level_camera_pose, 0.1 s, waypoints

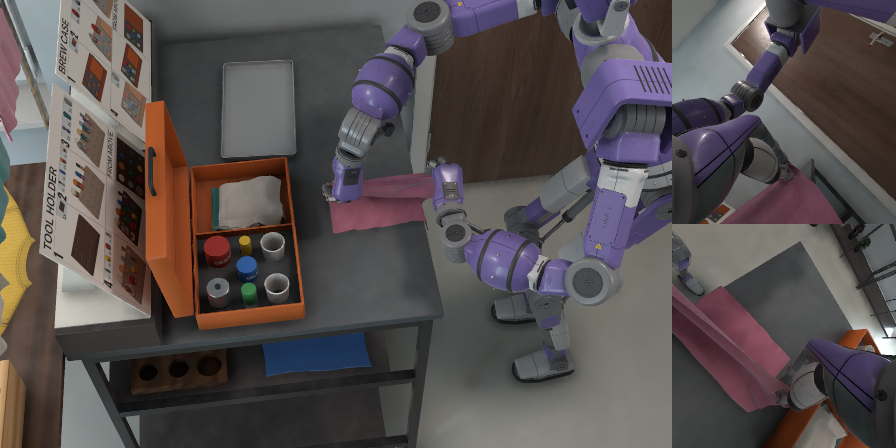R -22 1638 1283, -37 76 53, 10 60 -80, 0, tips 14 42 124, 20 50 126, 4 49 126, -12 47 122. L 208 1637 1318, -20 60 77, -6 78 -63, 0, tips 15 -41 125, 18 -51 126, 4 -50 125, -12 -47 121. Base. Camera 2507, -1 81 58, 100 2 0
R494909571463576553510560420000t500500500i500500500m500500500r500500500 L552909580480560577494578437000t500500500i500500500m500500500r500500500 B500500500

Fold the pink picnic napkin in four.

R496921561463577552510559420000t503521491i499487494m501492496 L553920569479562576494577436000t503476490i501514494m500504498r500499501
